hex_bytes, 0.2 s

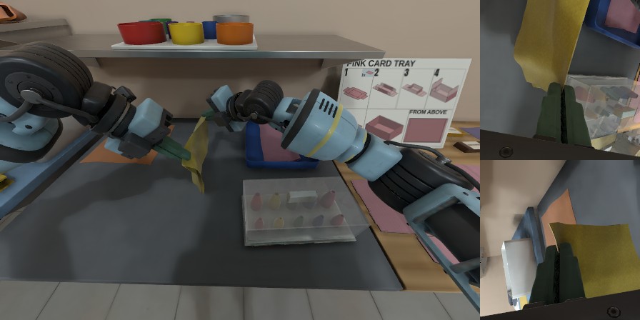R -100 243 447, -72 44 54, 51 86 -2, 2. L -125 238 259, 53 81 23, 84 -55 0, 2. Base. Head 2 44. Camera 393, 0 70 72, 100 0 0

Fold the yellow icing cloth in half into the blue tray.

91C83185F84781D813F6390F84287376383E7D5FFF800800800800800
